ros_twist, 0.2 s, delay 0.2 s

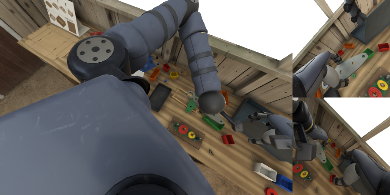R 441 -80 1183, -1 0 -100, 77 63 0, 60, tips 15 9 124, 24 84 125, 6 85 126, -10 40 65, -22 38 59. L 414 70 1087, 0 0 -100, -98 -18 0, 53, tips 16 -12 124, 24 -79 125, 7 -81 126, -10 -43 56, -22 -42 51. Base. Head 62 66. Camera 79 52 1589, 19 36 -91, 88 -47 0

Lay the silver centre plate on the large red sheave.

right_twist: {linear: {x: 0.000, y: 0.000, z: 0.000}, angular: {x: 0.00, y: 0.00, z: 0.00}}
right_gripper: {position: 0.061}
right_thumb: {thumb_x: 0.000, thumb_y: 0.000, thumb_z: 0.000}
right_index: {index_x: 0.000, index_y: 0.000, index_z: 0.000}
right_middle: {middle_x: 0.000, middle_y: 0.000, middle_z: 0.000}
right_ring: {ring_x: 0.000, ring_y: 0.000, ring_z: 0.000}
right_little: {little_x: 0.000, little_y: 0.000, little_z: 0.000}
left_twist: {linear: {x: -0.096, y: -0.060, z: -0.171}, angular: {x: 0.00, y: -0.01, z: 0.53}}
left_gripper: {position: 0.039}
left_thumb: {thumb_x: 0.000, thumb_y: 0.000, thumb_z: 0.000}
left_index: {index_x: 0.000, index_y: 0.000, index_z: 0.000}
left_middle: {middle_x: 0.000, middle_y: 0.000, middle_z: 0.000}
left_ring: {ring_x: 0.000, ring_y: 0.000, ring_z: 0.000}
left_little: {little_x: 0.000, little_y: 0.000, little_z: 0.000}
cmd_vel: {linear: {x: 0.000, y: 0.000}, angular: {z: 0.00}}
head: {pan: 0.00, tilt: 0.00}
